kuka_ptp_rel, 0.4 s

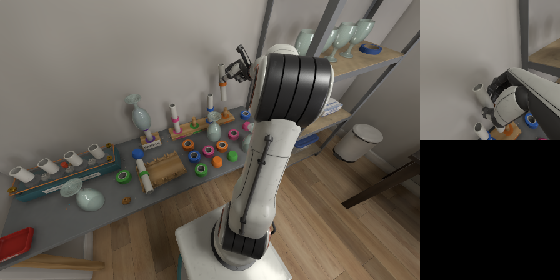R joints 40 14 102 66 36 -40, 702 -295 327, 59 48 -65, 65 -76 3, 26, tips 21 45 175, 33 93 177, 7 90 179, -14 61 80, -31 59 73. Torso joints 461. Base. Camera 11 122 763, 58 -28 -76, -44 -90 0

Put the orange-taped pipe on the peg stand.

PTP_REL {A1 4.52, A2 11.76, A3 -3.67, A4 17.25, A5 9.75, A6 -25.37}
GRIP(10.9)
SET_middle({middle_x 0.2, middle_y -1.2, middle_z -1.1})
